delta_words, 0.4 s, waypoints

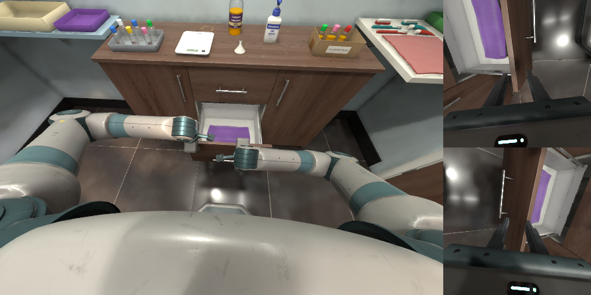R 83 640 342, 3 85 53, 4 -53 84, 42. L -120 627 387, 1 93 37, -2 37 -93, 48. Base. Head 4 60. Camera 1208, 0 87 50, 100 0 0

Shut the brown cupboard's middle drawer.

R left 48 down 62 near 32 tipaway 13 cw 1 tipright 1 L right 0 B500500500 E500499
